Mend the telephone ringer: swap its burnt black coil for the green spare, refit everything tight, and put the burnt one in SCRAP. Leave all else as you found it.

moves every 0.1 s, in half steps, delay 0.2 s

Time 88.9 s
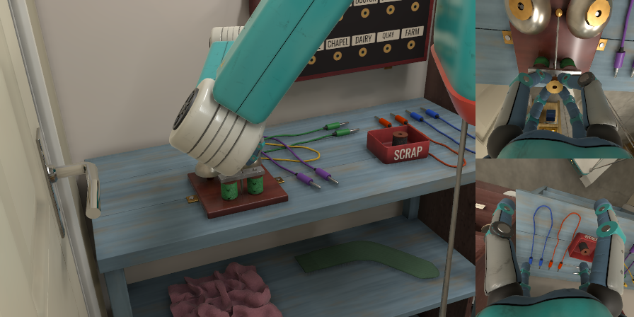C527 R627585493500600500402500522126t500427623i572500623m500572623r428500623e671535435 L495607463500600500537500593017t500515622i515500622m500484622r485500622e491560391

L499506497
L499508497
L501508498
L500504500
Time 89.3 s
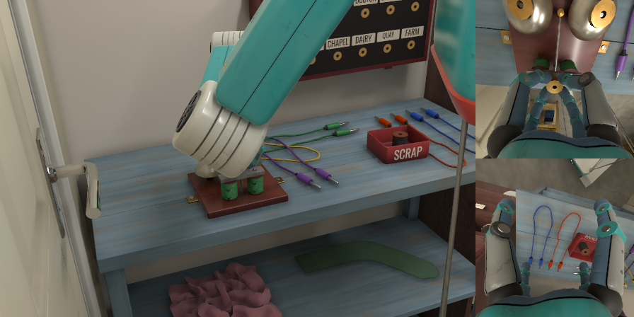C527 R627585493500600500402500522126t500427623i572500623m500572623r428500623e671535435 L495609463500600500536500593017t500515622i515500622m500484622r485500622e492560391

L500500500
hold
hold
L500498500502546501500e470478501
L500498500502594501500
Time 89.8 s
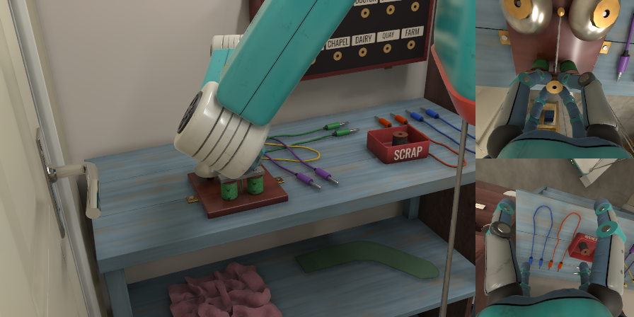C527 R627585493500600500402500522126t500427623i572500623m500572623r428500623e671535435 L495610463500600500536500593017t500514622i515500622m500484622r485500622e492560391

L500498500500610500500
L498498499499610497500
L498498499501608498500
L498498499500608500500
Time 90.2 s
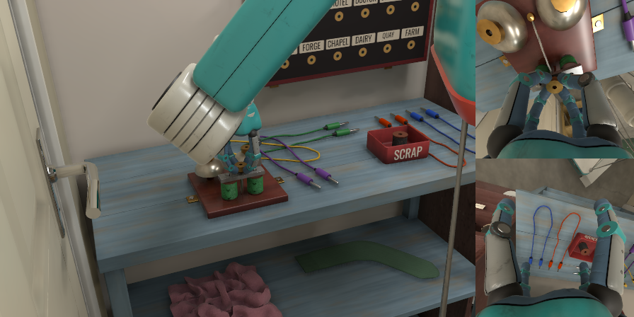C527 R627585493500600500402500522126t500427623i572500623m500572623r428500623e671535435 L495610463499600500580501560017t500514622i515500622m500484622r485500622e484554392

L498498499500610500500
L498500499501610498500e464452521
L498498499501610498500
L498498499500610500500
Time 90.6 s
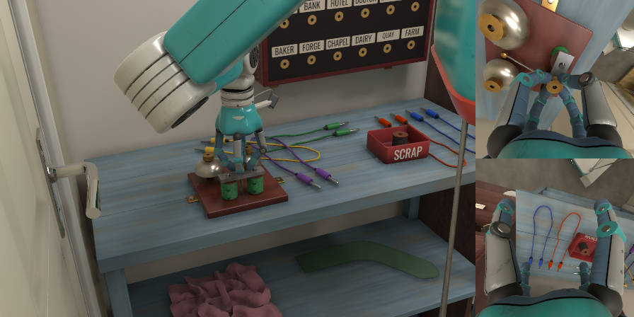C527 R627585493500600500402500522126t500427623i572500623m500572623r428500623e671535435 L495610463499600500598500481017t500515622i515500622m500485622r485500622e475544395

L498500499500610500500
L498500499500610500500
L498498499498610499500
L498498499498608499500
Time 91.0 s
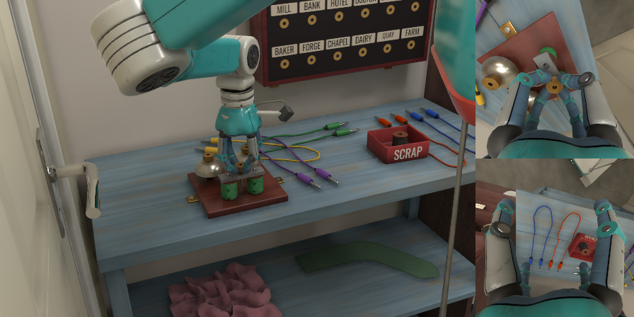C527 R627585493500600500402500522126t500427623i572500623m500572623r428500623e671535435 L495611463500600500551500414017t500515622i515500622m500485622r485500622e469534400

L498500499501608498500
L498500499501610498500
L498500499500610500500
L500500500500610500500
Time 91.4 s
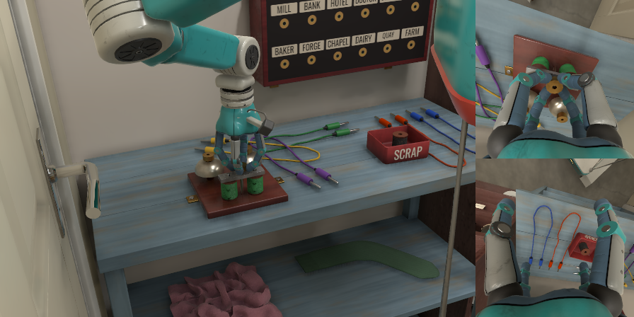C527 R627585493500600500402500522126t500427623i572500623m500572623r428500623e671535435 L495611463500600500471500404017t500515622i515500622m500485622r485500622e465526405

L500500500498610499500
L498500499498610499500
L498500499501610498500
L498500499501610498500
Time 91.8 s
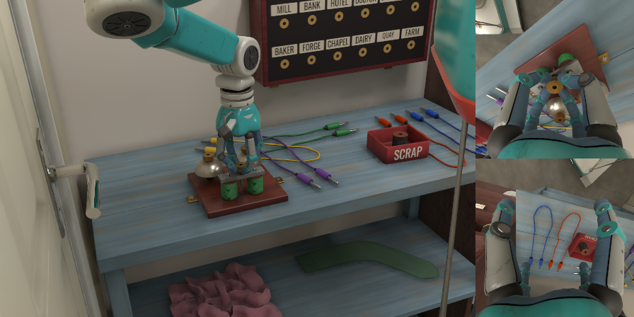C527 R627585493500600500402500522126t500427623i572500623m500572623r428500623e671535435 L495611463500600500409500458017t500515622i515500622m500485622r485500622e464520410

L498500499500610500500
L498500499500610500500
L498500499500610500500
L498500499500610500500
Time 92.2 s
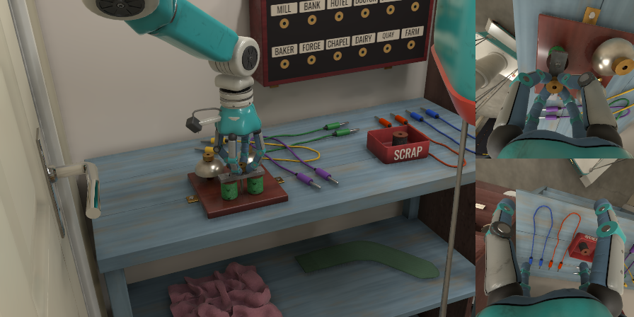C527 R627585493500600500402500522126t500427623i572500623m500572623r428500623e671535435 L495611463500600500408500539017t500514622i515500622m500484622r485500622e463515414

L499500497498610499500
L499500497498604499500t500489494i483500491m500517491r517500491
L498500499500578500500t500496498i494500497m500506497r506500497
L499500497500546500500t500501500i501500500m500499500r499500500
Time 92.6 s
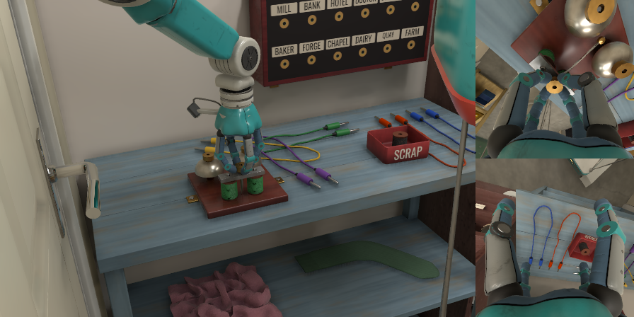C527 R627585493500600500402500522126t500427623i572500623m500572623r428500623e671535435 L495611464500600500467500595017t500515622i515500622m500485622r485500622e463512417

L499500497500522500500t500502500i502500500m500498500r498500500
Lt500503500i503500500m500497500r497500500
Lt500503500i503500500m500497500r497500500
Li503500500m500497500
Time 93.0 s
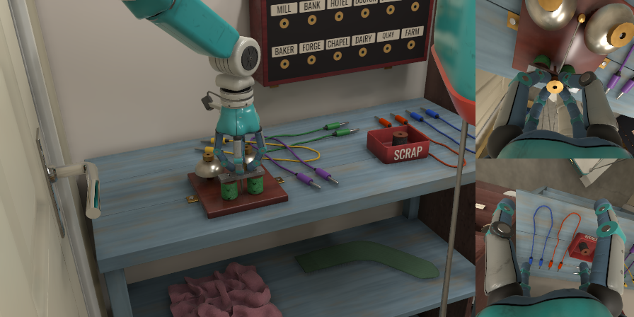C527 R627585493500600500402500522126t500427623i572500623m500572623r428500623e671535435 L495611463500600500508500600020t500517623i517500622m500483623r483500623e464510418

L500498500501492498500m500498500
L500496500500454500500t500502500i502500500m500498500r498500500
L500494500500414500500i502500500
L501496498500398500500t500502501i502500501e498516482
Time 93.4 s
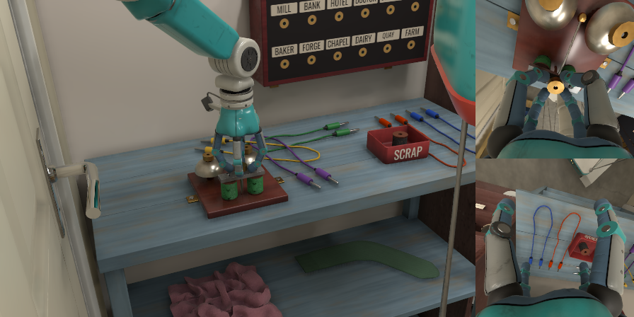C527 R627585493500600500402500522126t500427623i572500623m500572623r428500623e671535435 L495611463500600500506500600026t500519623i519500622m500480622r480500623e464510418

L501496498500396500500m500499501
L498498499499394502500
L500498500499394502500r499500501
L501498498501394503500
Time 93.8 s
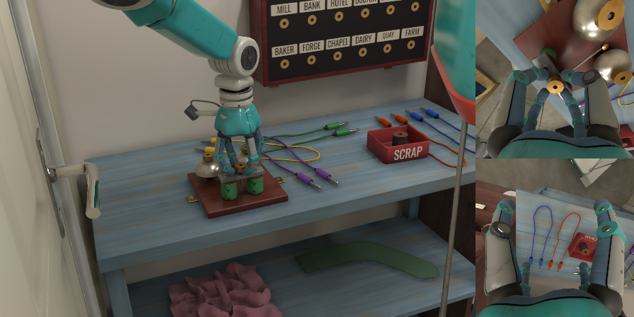C527 R627585493500600500402500522126t500427623i572500623m500572623r428500623e671535435 L495610463500600500439500579029t500522623i522500623m500479623r479500623e463513415

L501496498501394503500
L501498498500394500500
L498498499500394500500
L498498499500394500500
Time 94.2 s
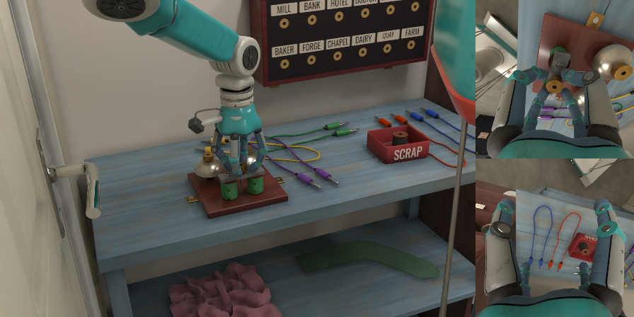C527 R627585493500600500402500522126t500427623i572500623m500572623r428500623e671535435 L495610463500600500401500510030t500522623i522500623m500478623r478500623e463517412

L500496500499394502500t500501500e505528479
L501498498499394502500
L501498498502394501500
L500498500502394501500
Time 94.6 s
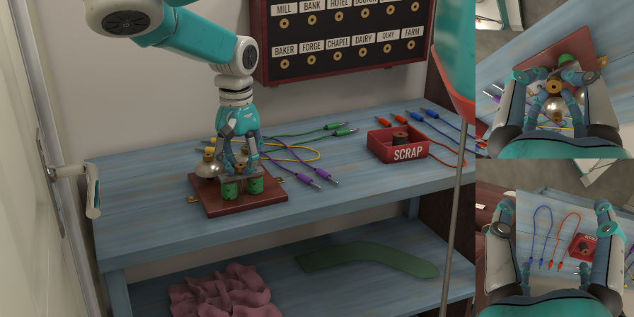C527 R627585493500600500402500522126t500427623i572500623m500572623r428500623e671535435 L495610463500600500418500443030t500521623i522500623m500478623r478500624e464521408

L500498500500394500500
L500496500499394502500
L499496497499394502500
L501498498500394500500
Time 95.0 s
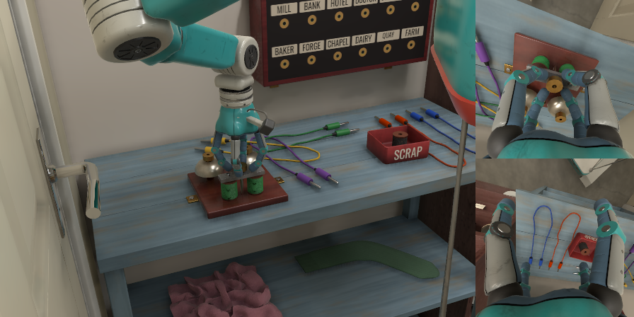C527 R627585493500600500402500522126t500427623i572500623m500572623r428500623e671535435 L495610464500600500495500400031t500522623i522500623m500478623r478500624e466528404

L501498498500394500500
L500498500499394502500
L500498500501396503500
L500498500502396501500
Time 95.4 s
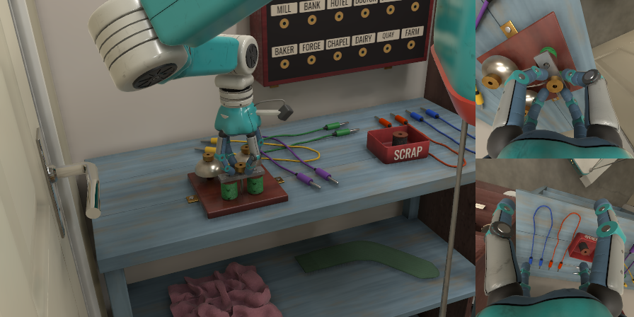C527 R627585493500600500402500522126t500427623i572500623m500572623r428500623e671535435 L495610463500600500569500427031t500522623i522500623m500478623r478500624e469535399

L501498498500394500500
L501498498499394502500
L500496500499394502500
L500496500502394501500
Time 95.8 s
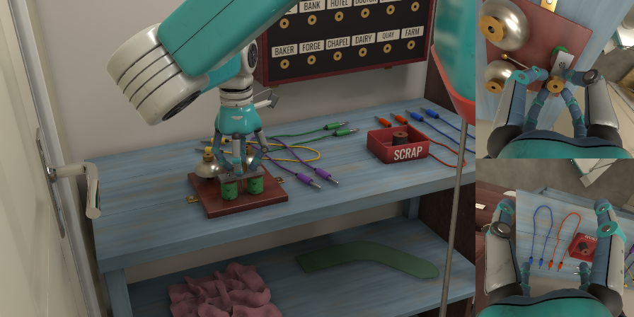C527 R627585493500600500402500522126t500427623i572500623m500572623r428500623e671535435 L495610463500600500600500499031t500522623i522500623m500478623r478500624e475545395

L500498500502402501500t500495500i495500500m500505500r505500500
L500498500500434500500t500494500m500506500r506500500
L500498500499470502500i494500500r506500500
L501498498499490502500t500494500i494500500m500506500r506500500
